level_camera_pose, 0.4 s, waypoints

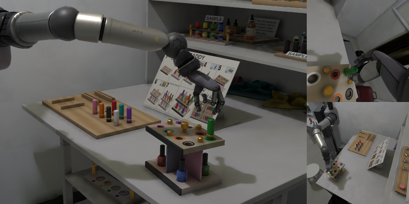R 158 345 1059, 1 100 2, 95 0 -30, 32, tips 12 17 105, 20 62 106, 5 61 105, -9 34 55. Base. Camera 1327, 1 30 96, 100 -2 0
R539586515501600502595500470032t500500500i500500500m500500500r500500500 B500500500

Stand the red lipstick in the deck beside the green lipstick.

R520585551500600502600500505032
